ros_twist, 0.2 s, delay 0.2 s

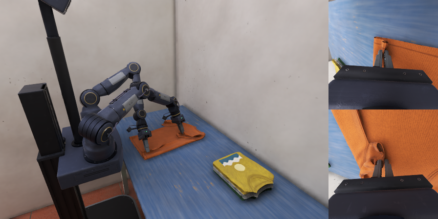R 615 40 26, 21 -35 -91, -9 92 -37, 8. L 323 -53 25, -5 -62 -78, -8 79 -61, 5. Base. Camera 61 -980 731, 35 84 -42, 92 -40 -4

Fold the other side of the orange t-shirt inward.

right_twist: {linear: {x: -0.002, y: 0.014, z: 0.000}, angular: {x: 0.00, y: 0.00, z: 0.00}}
right_gripper: {position: 0.019}
left_twist: {linear: {x: 0.001, y: 0.008, z: 0.001}, angular: {x: 0.00, y: 0.00, z: 0.00}}
left_gripper: {position: 0.017}
cmd_vel: {linear: {x: 0.000, y: 0.000}, angular: {z: 0.00}}
